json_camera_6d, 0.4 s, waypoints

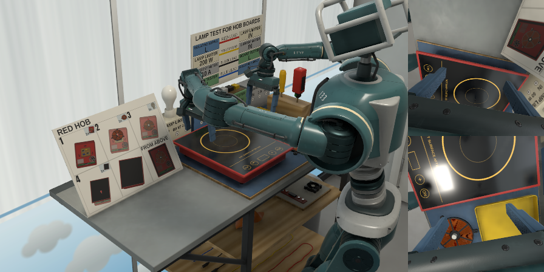R 219 -118 1967, -10 93 35, -72 -31 62, 110. L -14 -14 1753, 13 82 56, -71 -32 62, 110. Base. Camera 986, 0 -89 -46
{"right": {"position": [0.219, -0.118, 1.967], "rotation": [-0.689, 0.185, -0.700, -0.717, -0.313, 0.623], "gripper": 0.110}, "left": {"position": [-0.014, -0.014, 1.753], "rotation": [-0.692, 0.480, -0.539, -0.711, -0.323, 0.625], "gripper": 0.110}, "base": [0.000, 0.000, 0.000]}

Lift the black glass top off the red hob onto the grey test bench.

{"right": {"position": [0.220, -0.062, 1.999], "rotation": [-0.690, 0.185, -0.700, -0.717, -0.313, 0.623], "gripper": 0.110}, "left": {"position": [-0.012, 0.044, 1.788], "rotation": [-0.690, 0.481, -0.541, -0.713, -0.322, 0.623], "gripper": 0.110}, "base": [0.000, 0.000, 0.000]}
